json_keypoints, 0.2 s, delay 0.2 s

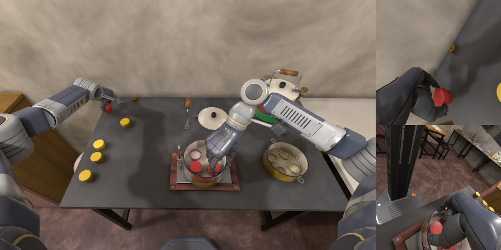R 359 -104 928, -14 -8 -99, -56 83 1, 34, tips 15 13 124, 15 81 126, 7 43 74, -10 40 65, -21 39 58. L 719 401 832, 5 34 -94, -99 15 1, 22, tips 15 -20 124, 15 -71 125, 6 -44 69, -10 -40 61, -21 -40 55. Base. Head 0 50. Camera 113 2 1415, 64 0 -77, 0 -100 0
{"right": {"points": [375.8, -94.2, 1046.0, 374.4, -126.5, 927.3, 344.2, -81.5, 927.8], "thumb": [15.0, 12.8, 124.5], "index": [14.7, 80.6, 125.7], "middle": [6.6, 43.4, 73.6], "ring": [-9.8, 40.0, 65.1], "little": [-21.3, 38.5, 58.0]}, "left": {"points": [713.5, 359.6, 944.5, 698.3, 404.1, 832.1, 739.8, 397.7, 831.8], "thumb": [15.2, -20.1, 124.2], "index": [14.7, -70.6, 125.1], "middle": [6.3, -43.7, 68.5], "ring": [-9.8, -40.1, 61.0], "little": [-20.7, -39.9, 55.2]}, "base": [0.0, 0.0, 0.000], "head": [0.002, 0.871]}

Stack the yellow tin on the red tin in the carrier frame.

{"right": {"points": [315.3, -166.3, 1087.8, 310.8, -190.8, 967.3, 293.6, -139.5, 969.7], "thumb": [15.3, 12.9, 124.5], "index": [14.7, 81.3, 125.7], "middle": [6.6, 43.4, 73.7], "ring": [-9.8, 39.9, 66.3], "little": [-21.3, 38.9, 58.3]}, "left": {"points": [657.1, 283.1, 979.5, 654.6, 327.2, 867.1, 680.9, 319.8, 866.9], "thumb": [16.1, -34.7, 121.3], "index": [16.5, -56.2, 121.4], "middle": [6.3, -43.7, 64.1], "ring": [-9.8, -40.5, 57.5], "little": [-20.9, -40.1, 52.9]}, "base": [-0.2, -0.1, 0.000], "head": [0.001, 0.871]}
